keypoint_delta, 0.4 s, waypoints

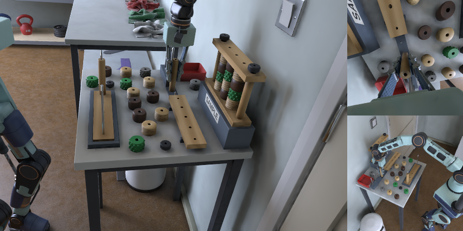R 53 472 939, 0 100 0, -98 0 -21, 21. Camera 541, 6 57 82, 99 -11 0

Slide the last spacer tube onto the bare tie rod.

R500493500489500498511500502
